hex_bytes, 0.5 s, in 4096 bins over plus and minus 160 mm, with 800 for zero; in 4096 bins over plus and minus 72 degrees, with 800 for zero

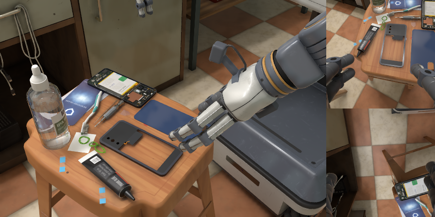R -90 417 859, 0 100 0, 63 0 -78, 126, tips 0 -75 146, 12 74 147, -12 74 147. L 48 415 417, -63 75 20, 44 14 89, 83, tips 0 54 146, 12 -46 147, -12 -46 147. Camera 1053, 0 68 74, 100 0 0

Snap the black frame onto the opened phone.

8007FB8038008008000008008008008008008008008008009EB94AD0F72B4B786976A8007947F48008487F38008487F3
